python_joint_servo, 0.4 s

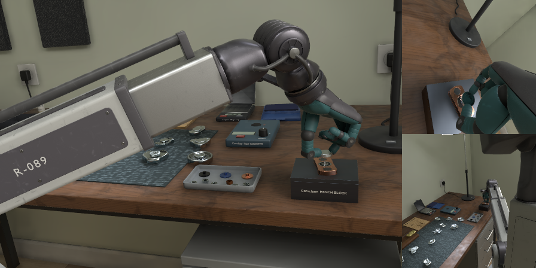R joints 49 107 106 8 -74 -14, 502 -472 63, -6 4 -100, 81 -58 -7, 4, tips 17 30 104, 18 66 106, 7 33 70, -8 29 64, -17 31 56. Torso joints 354. Base. Camera -171 -635 348, 81 50 -31, 49 -86 -10
arm.servo_j([0.863, 1.860, 0.106, 0.134, -1.300, -0.241])
arm.gripper.move(0.004)
arm.move_thumb(0.017, 0.030, 0.104)
arm.move_index(0.018, 0.066, 0.106)
arm.move_middle(0.007, 0.033, 0.070)
arm.move_ring(-0.008, 0.029, 0.064)
arm.move_little(-0.017, 0.031, 0.056)
torso.move(0.354)
base.move(0.000, 0.000, 0.000)

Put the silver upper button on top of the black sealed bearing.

arm.servo_j([0.865, 1.856, 0.106, 0.131, -1.293, -0.245])
arm.gripper.move(0.000)
arm.move_thumb(0.018, 0.034, 0.101)
arm.move_index(0.019, 0.060, 0.103)
arm.move_ring(-0.008, 0.029, 0.063)
arm.move_little(-0.017, 0.031, 0.057)
